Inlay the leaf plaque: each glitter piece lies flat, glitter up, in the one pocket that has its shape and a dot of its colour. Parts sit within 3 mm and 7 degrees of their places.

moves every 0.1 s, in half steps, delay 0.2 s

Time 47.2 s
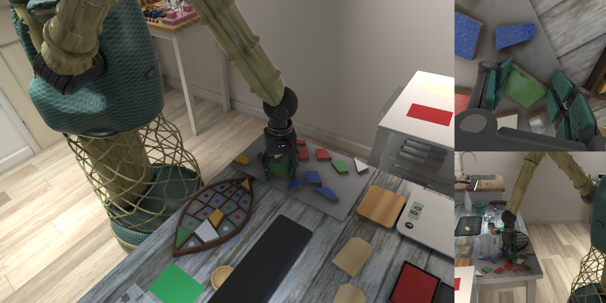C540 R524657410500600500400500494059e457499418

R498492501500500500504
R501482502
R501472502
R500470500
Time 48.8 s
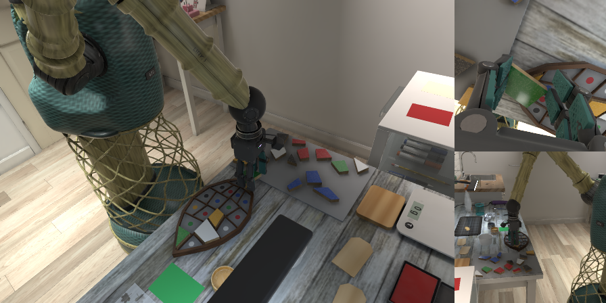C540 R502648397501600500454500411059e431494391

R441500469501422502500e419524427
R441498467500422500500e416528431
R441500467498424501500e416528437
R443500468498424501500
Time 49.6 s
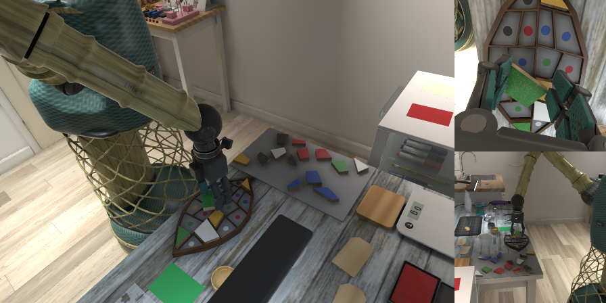C540 R475648382500600501570500428059e391507360

R449506473501434502500
R459508478501444502500
R472512486499460503500e465524482
R483512493498476501500e484516489
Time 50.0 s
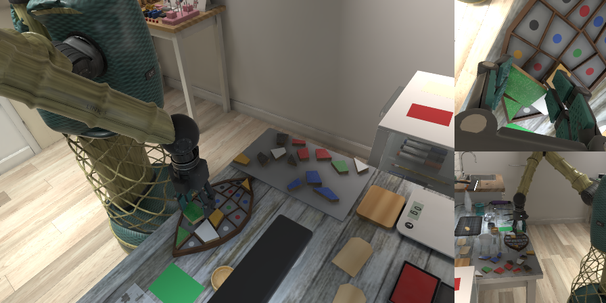C540 R465649376500600501594500466059e377514354

R492508496e494506496
R497502499
hold
hold
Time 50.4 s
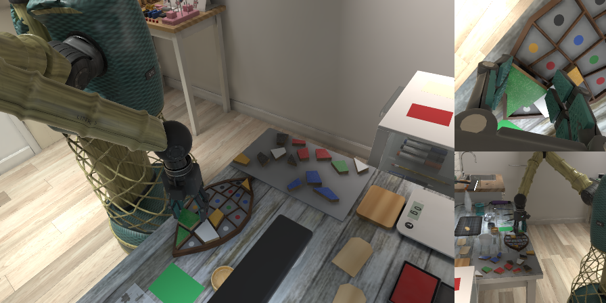C540 R462651375500600500598500481059e372517351

hold
hold
R501500502500498500500
hold
R503498501
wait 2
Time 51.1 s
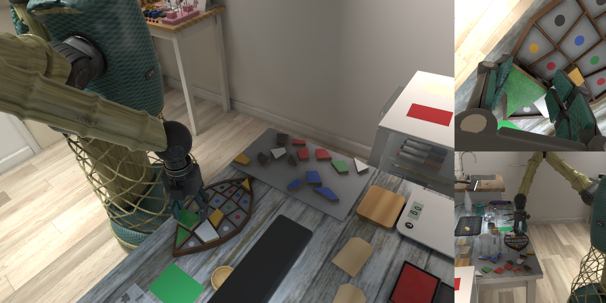C540 R462651375500600500598500482059e372517351

hold
R499506503
R499512503
R501512502
R500508500
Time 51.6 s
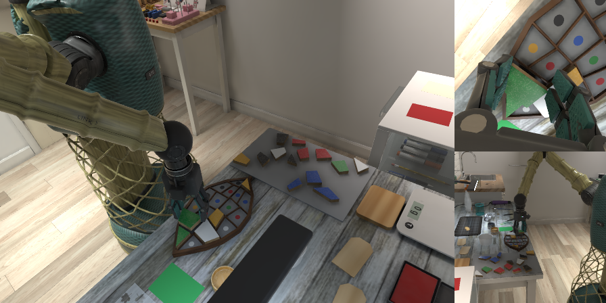C540 R462652375500600500598500482059e373518351

R500506500
R501504502500500500510
R501502502500500500506
hold
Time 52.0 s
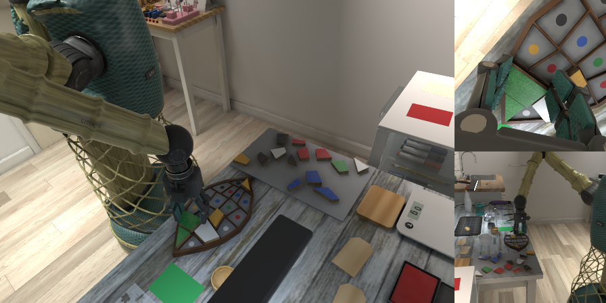C540 R462654375500600500598500482059e374518351

hold
R500496500
R500490500
R501484504500500500491
